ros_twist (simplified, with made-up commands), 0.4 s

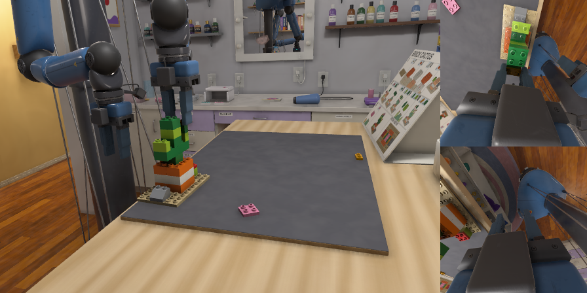R 299 -209 74, 0 0 -100, -98 -21 0, 43. L 465 -142 163, 0 0 -100, -95 -31 0, 31. Base. Camera 1035 -624 321, -65 70 -29, 74 67 -5

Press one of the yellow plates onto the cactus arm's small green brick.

right_twist: {linear: {x: 0.000, y: 0.000, z: 0.000}, angular: {x: 0.00, y: 0.00, z: 0.00}}
right_gripper: {position: 0.043}
left_twist: {linear: {x: -0.001, y: -0.001, z: 0.000}, angular: {x: 0.01, y: 0.00, z: 0.00}}
left_gripper: {position: 0.044}
cmd_vel: {linear: {x: 0.000, y: 0.000}, angular: {z: 0.000}}
